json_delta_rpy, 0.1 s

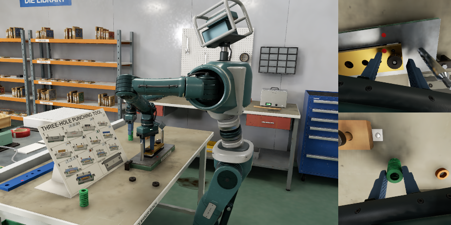R 626 -227 52, 3 1 -100, -23 97 0, 31. L 374 65 71, -1 0 -100, 36 93 0, 52. Base. Camera -210 1334 561, 34 -92 -21, -94 -35 2

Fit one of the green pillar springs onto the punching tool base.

{"right": {"position": {"x": -1.6, "y": 0.5, "z": 5.5}, "rotation": {"roll": 0.0, "pitch": 0.0, "yaw": 0.5}, "grip": 0.00}, "left": {"position": {"x": 0.0, "y": 0.0, "z": 11.9}}}
